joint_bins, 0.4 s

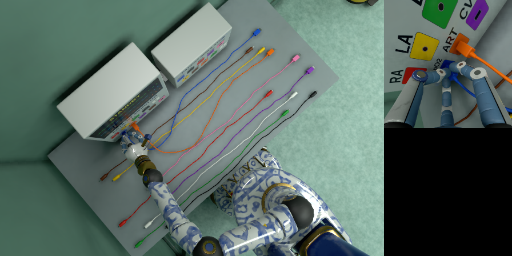R joints -72 70 -56 91 130 2 115, 681 295 64, 84 -5 -54, -54 4 -84, 7, tips 0 -2 142, 14 3 146, -17 6 147. Torso joints 551. Base. Camera 453 126 1274, 6 -5 -100, -66 -75 0

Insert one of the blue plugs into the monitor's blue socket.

120 126 123 137 130 130 129 43 128 118 130 133 132 128 123 133 128 128 128 128 128
